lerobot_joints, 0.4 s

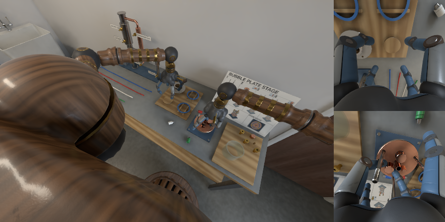R joints 18 80 -100 104 77 -83 27, 575 68 918, 0 0 -100, 49 87 0, 26, tips 0 -22 178, 118 0 177, 0 23 179, -116 0 177. L joints 70 82 -99 108 79 -84 88, 619 424 948, 0 0 -100, -65 -76 0, 117, tips 0 68 179, 68 0 179, 0 -68 179, -68 0 179. Torso joints 377. Camera 95 47 1610, 45 35 -82, 61 -79 0
{"right_j1.pos": 18.2, "right_j2.pos": 79.5, "right_j3.pos": -100.3, "right_j4.pos": 103.7, "right_j5.pos": 77.0, "right_j6.pos": -82.7, "right_j7.pos": 26.7, "right_grip.pos": 13, "right_thumb_x.pos": 0.0, "right_thumb_y.pos": -22.3, "right_thumb_z.pos": 178.5, "right_index_x.pos": 117.8, "right_index_y.pos": 0.2, "right_index_z.pos": 176.7, "right_middle_x.pos": -0.2, "right_middle_y.pos": 23.3, "right_middle_z.pos": 178.6, "right_ring_x.pos": -115.5, "right_ring_y.pos": -0.2, "right_ring_z.pos": 176.8, "left_j1.pos": 70.4, "left_j2.pos": 82.2, "left_j3.pos": -99.2, "left_j4.pos": 107.6, "left_j5.pos": 79.5, "left_j6.pos": -83.7, "left_j7.pos": 88.1, "left_grip.pos": 60, "left_thumb_x.pos": 0.0, "left_thumb_y.pos": 68.2, "left_thumb_z.pos": 178.6, "left_index_x.pos": 67.7, "left_index_y.pos": 0.4, "left_index_z.pos": 178.6, "left_middle_x.pos": 0.2, "left_middle_y.pos": -68.3, "left_middle_z.pos": 178.7, "left_ring_x.pos": -68.3, "left_ring_y.pos": 0.3, "left_ring_z.pos": 178.6, "t1.pos": 376.6}

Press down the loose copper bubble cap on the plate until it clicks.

{"right_j1.pos": 18.4, "right_j2.pos": 80.3, "right_j3.pos": -99.1, "right_j4.pos": 104.3, "right_j5.pos": 78.0, "right_j6.pos": -83.8, "right_j7.pos": 26.7, "right_grip.pos": 14, "right_thumb_x.pos": 0.0, "right_thumb_y.pos": -24.4, "right_thumb_z.pos": 178.5, "right_index_x.pos": 132.8, "right_index_y.pos": 0.2, "right_index_z.pos": 167.7, "right_middle_x.pos": -0.2, "right_middle_y.pos": 22.9, "right_middle_z.pos": 178.5, "right_ring_x.pos": -134.5, "right_ring_y.pos": -0.2, "right_ring_z.pos": 166.9, "left_j1.pos": 70.4, "left_j2.pos": 82.2, "left_j3.pos": -99.2, "left_j4.pos": 107.6, "left_j5.pos": 79.5, "left_j6.pos": -83.7, "left_j7.pos": 88.1, "left_grip.pos": 60, "left_thumb_x.pos": 0.0, "left_thumb_y.pos": 67.8, "left_thumb_z.pos": 179.1, "left_index_x.pos": 68.1, "left_index_y.pos": 0.3, "left_index_z.pos": 178.6, "left_middle_x.pos": 0.2, "left_middle_y.pos": -68.6, "left_middle_z.pos": 178.7, "left_ring_x.pos": -68.7, "left_ring_y.pos": 0.3, "left_ring_z.pos": 178.6, "t1.pos": 376.6}
